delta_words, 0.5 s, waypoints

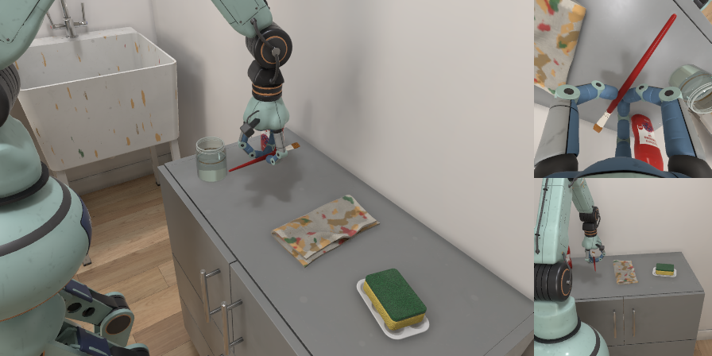R 6 468 732, 0 100 1, -59 -1 81, 5, tips 0 -16 133, 7 5 132, -6 5 132. Camera 1380, 1 58 81, 100 -2 0

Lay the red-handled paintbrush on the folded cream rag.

R right 109 down 54 near 79 ccw 2 tipright 1 close 5t500507495i496495497m503495498
